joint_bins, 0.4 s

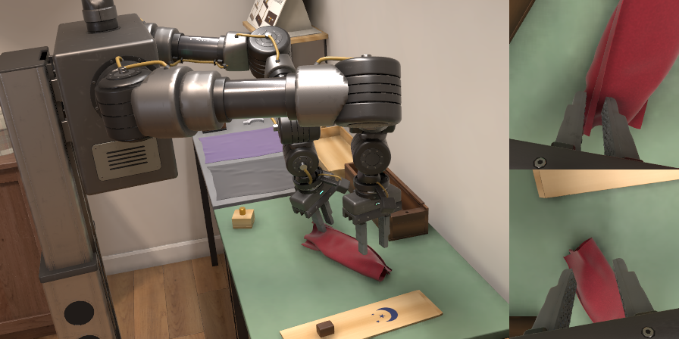R joints 94 32 -118 104 -64 -3 62, 498 -250 88, 0 0 -100, -99 -14 0, 40. L joints 86 -21 -119 80 -74 -13 130, 463 -62 51, 28 14 -95, -85 -42 -31, 18. Torso joints 787. Base. Camera 41 -1227 749, 20 89 -40, 96 -27 -10

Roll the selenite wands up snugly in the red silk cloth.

128 128 128 128 128 128 128 92 128 128 128 127 128 128 127 42 128 128 128 128
